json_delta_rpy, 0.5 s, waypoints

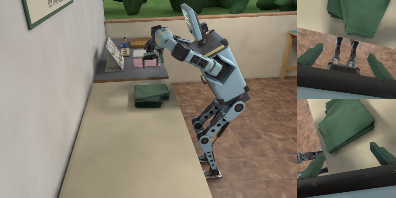R 510 -211 992, 4 71 -71, 95 -24 -18, 110. L 441 68 1146, -15 0 -99, 1 -100 -1, 110. Base. Camera 619 1917 1764, -3 -89 -46, -100 5 -3

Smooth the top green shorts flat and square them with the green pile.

{"right": {"position": {"x": -35.5, "y": 2.9, "z": 88.6}, "rotation": {"roll": -21.3, "pitch": 8.3, "yaw": -21.9}}, "left": {"position": {"x": -0.2, "y": -0.1, "z": -0.1}}, "base": {"forward": -0.1, "left": 0.2, "turn_left": 0.0}}
